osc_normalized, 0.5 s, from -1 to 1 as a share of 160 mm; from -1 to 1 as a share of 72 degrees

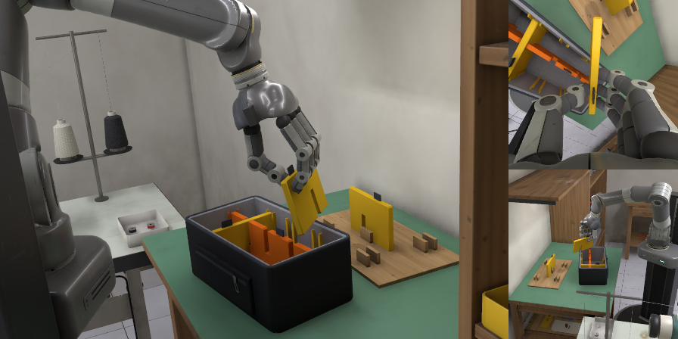R 317 -379 231, 1 -31 -95, -23 -93 30, 6, tips 0 -16 175, 30 13 178, 0 13 178, -30 13 178. Base. Camera -679 -480 559, 94 16 -30, 14 -99 -10

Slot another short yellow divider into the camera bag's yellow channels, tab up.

[-0.204, 0.221, 0.046, 0.158, -0.037, -0.375, 1.00, 0.000, 0.000, 0.000, 0.000, 0.000, 0.000, 0.000, 0.000, 0.000, 0.000, 0.000, 0.000, 0.000, 0.000, 0.000]
